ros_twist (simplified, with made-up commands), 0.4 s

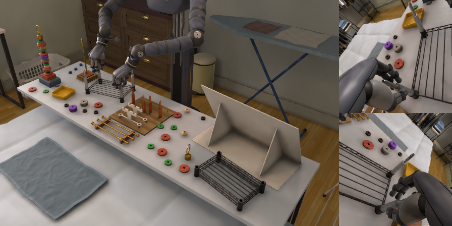R 548 -122 99, 0 0 -100, 99 12 0, 22, tips 15 28 124, 24 64 125, 6 66 125, -10 40 61, -22 40 55. L 617 127 99, 0 0 -100, -82 58 0, 12, tips 26 -35 122, 24 -66 125, 5 -57 122, -10 -42 56, -22 -42 51. Base. Camera 1665 1278 982, -65 -51 -57, -62 79 0

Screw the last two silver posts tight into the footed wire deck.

right_twist: {linear: {x: 0.000, y: 0.000, z: 0.000}, angular: {x: 0.00, y: 0.00, z: 0.00}}
right_gripper: {position: 0.023}
right_thumb: {thumb_x: 0.000, thumb_y: 0.000, thumb_z: 0.000}
right_index: {index_x: 0.000, index_y: 0.000, index_z: 0.000}
right_middle: {middle_x: 0.000, middle_y: 0.000, middle_z: 0.000}
right_ring: {ring_x: 0.000, ring_y: 0.000, ring_z: 0.006}
right_little: {little_x: -0.001, little_y: 0.001, little_z: 0.003}
left_twist: {linear: {x: 0.000, y: -0.001, z: 0.001}, angular: {x: -0.01, y: 0.00, z: 1.51}}
left_gripper: {position: 0.011}
left_thumb: {thumb_x: 0.000, thumb_y: 0.000, thumb_z: 0.000}
left_index: {index_x: 0.000, index_y: 0.000, index_z: 0.000}
left_middle: {middle_x: 0.000, middle_y: 0.000, middle_z: 0.000}
left_ring: {ring_x: 0.000, ring_y: 0.000, ring_z: 0.000}
left_little: {little_x: 0.000, little_y: 0.000, little_z: 0.000}
cmd_vel: {linear: {x: 0.000, y: 0.000}, angular: {z: 0.000}}
